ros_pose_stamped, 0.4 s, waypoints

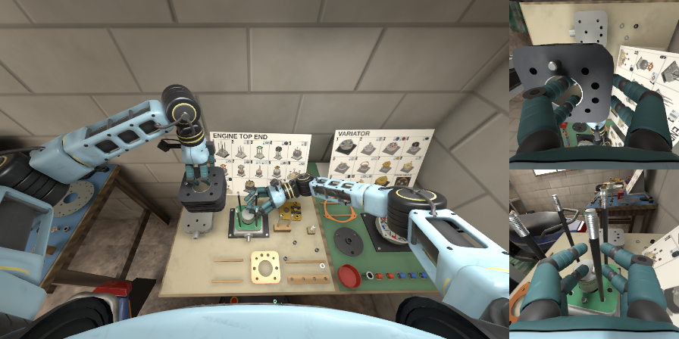R 421 17 942, -25 93 -26, 97 23 -10, 17, tips 19 -16 131, 19 16 131, -19 16 131, -19 -16 131. L 442 153 1111, -4 0 -100, 100 0 -4, 43, tips 19 28 130, 19 -31 131, -19 -30 131, -19 29 130. Base. Head 0 52. Camera 132 1 1526, 62 0 -79, 0 -100 0
right_pose: {position: {x: 0.4211, y: 0.0168, z: 0.9424}, orientation: {x: -0.517, y: -0.601, z: -0.345, w: 0.503}}
right_gripper: {position: 0.0165}
right_thumb: {thumb_x: 0.0185, thumb_y: -0.0164, thumb_z: 0.1312}
right_index: {index_x: 0.0186, index_y: 0.0164, index_z: 0.1311}
right_middle: {middle_x: -0.0186, middle_y: 0.0164, middle_z: 0.1312}
right_ring: {ring_x: -0.0186, ring_y: -0.0163, ring_z: 0.1311}
left_pose: {position: {x: 0.4418, y: 0.1528, z: 1.1112}, orientation: {x: -0.706, y: -0.708, z: 0.014, w: 0.016}}
left_gripper: {position: 0.0427}
left_thumb: {thumb_x: 0.0185, thumb_y: 0.0280, thumb_z: 0.1298}
left_index: {index_x: 0.0186, index_y: -0.0309, index_z: 0.1309}
left_middle: {middle_x: -0.0186, middle_y: -0.0302, middle_z: 0.1310}
left_ring: {ring_x: -0.0186, ring_y: 0.0289, ring_z: 0.1305}
base: {forward: 0.0000, left: 0.0000, turn_left: 0.000}
head: {pan: -0.001, tilt: 0.901}

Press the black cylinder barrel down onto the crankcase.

right_pose: {position: {x: 0.4198, y: 0.0169, z: 0.9356}, orientation: {x: -0.517, y: -0.601, z: -0.346, w: 0.502}}
right_gripper: {position: 0.0169}
right_index: {index_x: 0.0186, index_y: 0.0167, index_z: 0.1315}
right_middle: {middle_x: -0.0186, middle_y: 0.0167, middle_z: 0.1313}
right_ring: {ring_x: -0.0186, ring_y: -0.0162, ring_z: 0.1312}
left_pose: {position: {x: 0.4410, y: 0.1526, z: 1.1162}, orientation: {x: -0.706, y: -0.708, z: 0.019, w: 0.022}}
left_gripper: {position: 0.0280}
left_thumb: {thumb_x: 0.0186, thumb_y: -0.0034, thumb_z: 0.1165}
left_index: {index_x: 0.0186, index_y: 0.0159, index_z: 0.1063}
left_middle: {middle_x: -0.0186, middle_y: 0.0159, middle_z: 0.1066}
left_ring: {ring_x: -0.0186, ring_y: -0.0166, ring_z: 0.1063}
base: {forward: 0.0001, left: 0.0000, turn_left: 0.000}
